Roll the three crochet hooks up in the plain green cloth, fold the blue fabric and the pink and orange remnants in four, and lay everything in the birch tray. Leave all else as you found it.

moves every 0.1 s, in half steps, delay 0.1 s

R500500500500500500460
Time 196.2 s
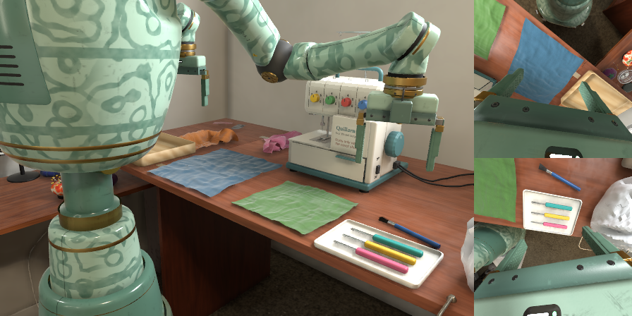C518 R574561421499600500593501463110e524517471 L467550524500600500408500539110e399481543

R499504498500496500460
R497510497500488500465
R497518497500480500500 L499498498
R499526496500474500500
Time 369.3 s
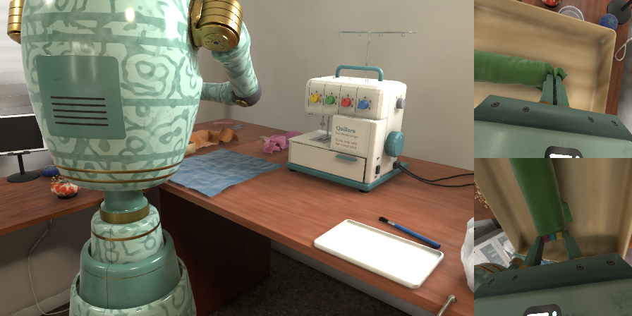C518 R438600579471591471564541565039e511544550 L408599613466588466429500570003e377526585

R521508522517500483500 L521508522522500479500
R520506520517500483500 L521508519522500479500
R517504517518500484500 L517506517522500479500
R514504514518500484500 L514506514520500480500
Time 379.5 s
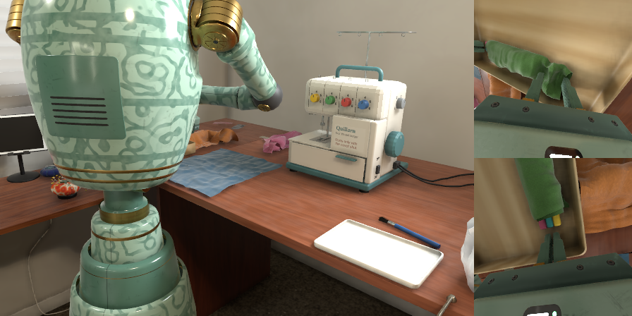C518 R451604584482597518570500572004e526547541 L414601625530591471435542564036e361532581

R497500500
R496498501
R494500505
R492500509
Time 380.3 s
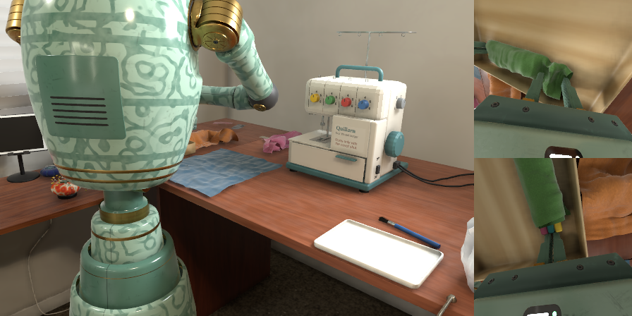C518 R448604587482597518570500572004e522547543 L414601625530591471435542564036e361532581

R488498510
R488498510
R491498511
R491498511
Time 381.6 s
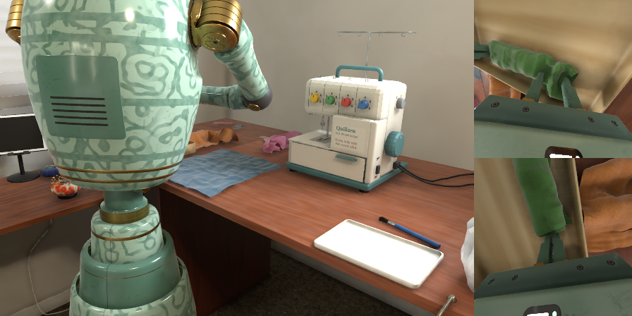C518 R444604591478595522570500571004e521548543 L413601625530591471435542564036e361532581

R498500501513500512500
R497498503513500512500
R494498502513500512500
R495498504509500511500
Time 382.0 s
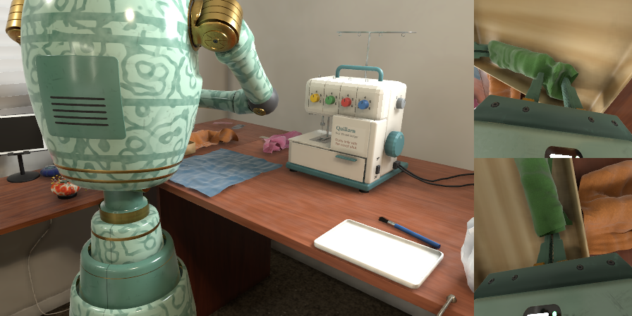C518 R443604592469590531570500571004e524550539 L413601625530591471435542564036e361532581

R495498504505500506500
R495498504
R494500502
R497500503
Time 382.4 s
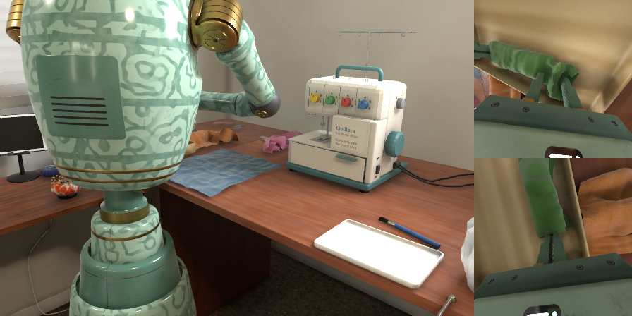C518 R442604593466588534570500571004e524551538 L413601625530591471435542564036e361532581

hold
hold
hold
R508488491500500500526 L498482501500500500496
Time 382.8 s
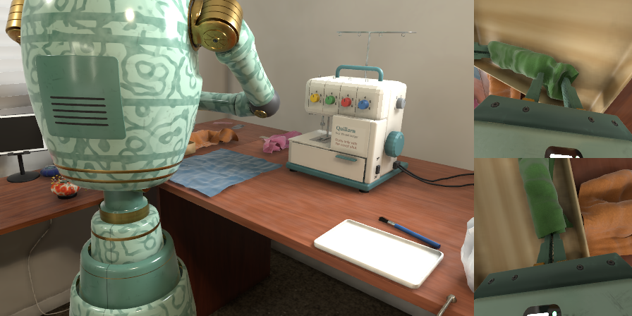C518 R442604593466588534570500571004e524551538 L413601625530591471435542564036e361532581

R516474481499498498500 L497464503501502502500
R522460479494494490500 L494448500509506508500
R520452480489488481500 L492442494516512513500
R519446482484484475500 L492442491521516516500
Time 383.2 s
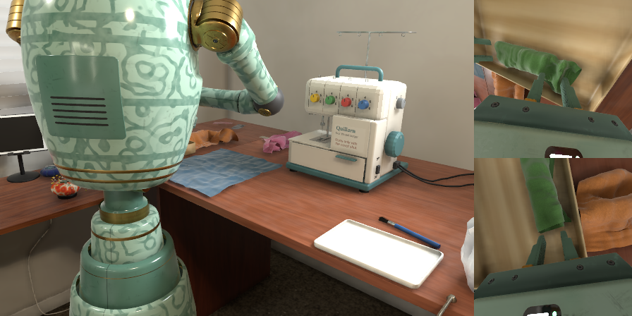C518 R445598590469590530568499573030e527546540 L413593625526593474436537567032e355527582

R517446483482482473500 L494446484523518515500
R514454486486478478500 L493456467519524513497
R511462488490474482500 L489466447513528510500
R511470491491470484500 L488476434510532505500
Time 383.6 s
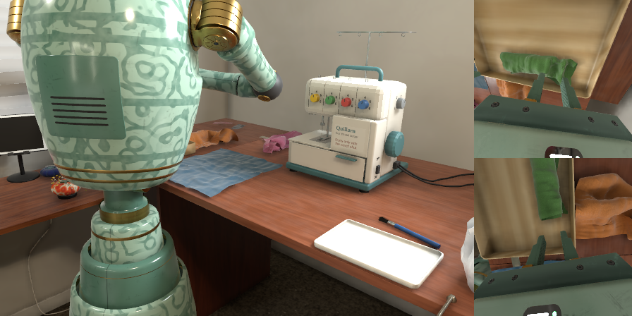C518 R449587586481597517555496583030e526537549 L411583620513598486445519581029e346522581

R510472494491470487500 L486482428508534503500
R510474494492470488500 L488484424507534505500
R510474494494468487500 L488484424508534506500
R512474492494468487500 L486484425508534506500
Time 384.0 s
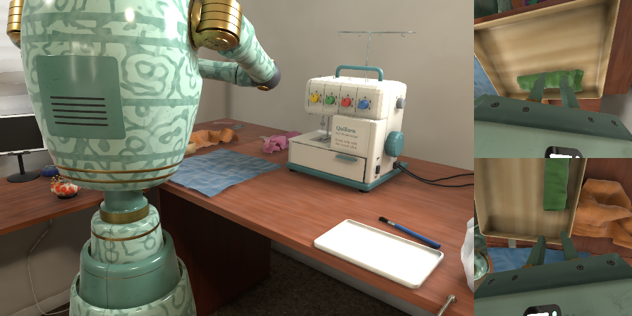C518 R451582585488599509535496594030e525530553 L408579605507599491466510593029e338520578

R512474492492470488500 L486484425507534505500
R512474492492470488500 L487482427507534505500
R510474494494470487500 L489484428507532505500
R509480495497476490500 L492488441505526503500
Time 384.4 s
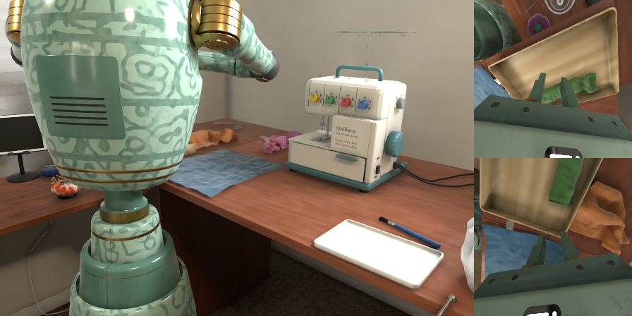C518 R454576583496600502511498599030e524524557 L405575589502600498489503599029e333518576

R507486496496484493500 L493492461503518503500
R503492497497492497500 L496496480501510502500
hold
L500498497
